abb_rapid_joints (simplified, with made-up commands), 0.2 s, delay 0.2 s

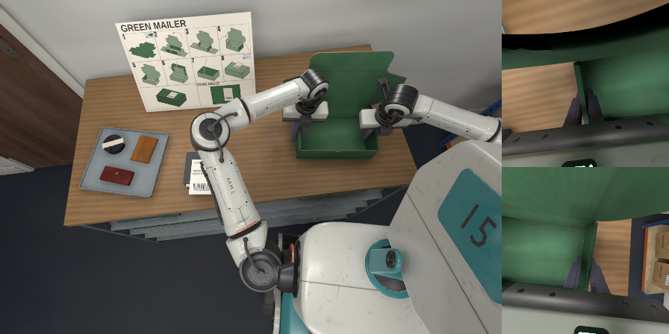R joints 98 21 -88 93 -93 96 -113, 498 -76 34, 18 -9 -98, 8 -99 10, 19. L joints 111 31 -109 90 -71 86 -120, 482 163 16, -5 5 -100, 8 -100 -5, 13. Torso joints 193. Base. Camera 46 234 819, 35 9 -93, 11 -99 -5
T_ROB_R: MoveAbsJ [98.5,20.9,-88.2,93.1,-93.2,96.0,-113.2], v10, fine, tool0;
T_ROB_R: g_MoveTo 19.0;
T_ROB_L: MoveAbsJ [110.9,31.0,-109.3,90.4,-71.0,86.1,-120.1], v10, fine, tool0;
T_ROB_L: g_MoveTo 12.7;
Set_torso [193.0];
Set_base [0.0,0.0,0.0];

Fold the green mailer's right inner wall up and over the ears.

T_ROB_R: MoveAbsJ [99.0,20.9,-87.8,92.9,-92.8,96.5,-113.5], v10, fine, tool0;
T_ROB_R: g_MoveTo 12.5;
T_ROB_L: MoveAbsJ [110.9,30.2,-109.6,89.8,-71.1,86.9,-120.1], v20, fine, tool0;
T_ROB_L: g_MoveTo 9.1;
